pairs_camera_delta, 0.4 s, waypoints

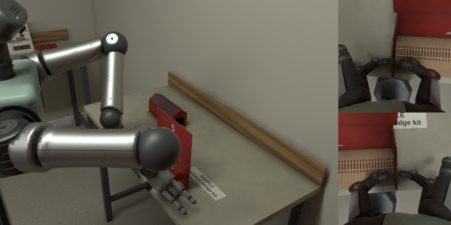R 18 287 1156, 50 62 60, 53 33 -78, 18, tips 0 -19 128, 23 99 132, 0 16 130, -23 100 131. L -100 195 1321, 42 55 72, 54 48 -69, 18, tips 0 19 128, 23 -101 131, 0 -17 130, -23 -101 131. Base. Camera 1711, 1 -87 -48

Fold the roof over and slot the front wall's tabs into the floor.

R: position x=-34 y=-25 z=-35 rotation rx=-3.0 ry=-2.7 rz=+6.4 grip=+7 thumb thumb_x=+0 thumb_y=-3 thumb_z=+1 index index_x=+0 index_y=+3 index_z=-2 middle middle_x=+0 middle_y=+4 middle_z=+1 ring ring_x=+0 ring_y=+3 ring_z=-2 | L: position x=-40 y=-2 z=-23 rotation rx=-4.8 ry=-3.1 rz=+5.1 grip=+5 thumb thumb_x=+0 thumb_y=+2 thumb_z=+1 index index_x=+0 index_y=-1 index_z=-2 middle middle_x=+0 middle_y=-3 middle_z=+1 ring ring_x=+0 ring_y=-1 ring_z=-1 | base forward=+0 left=+0 turn_left=+0.0
